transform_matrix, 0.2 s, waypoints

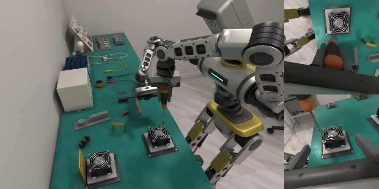R 382 -81 125, 11 92 -38, 99 -12 0, 110. L 358 -13 229, 0 0 -100, 91 -41 0, 29. Base. Camera 649 517 694, -28 -76 -59, -93 37 -3
right matrix: 0.050 0.992 0.112 0.382 0.373 -0.123 0.920 -0.081 0.926 -0.004 -0.377 0.125; gripper: 0.110
left matrix: 0.412 0.911 -0.001 0.358 0.911 -0.412 -0.002 -0.013 -0.002 0.000 -1.000 0.229; gripper: 0.029
base: 0.000 0.000 0.000

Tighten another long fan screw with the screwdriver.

right matrix: 0.050 0.992 0.113 0.382 0.373 -0.123 0.919 -0.081 0.926 -0.004 -0.377 0.125
left matrix: 0.244 0.970 -0.001 0.358 0.970 -0.244 -0.001 -0.012 -0.001 0.000 -1.000 0.229; gripper: 0.000
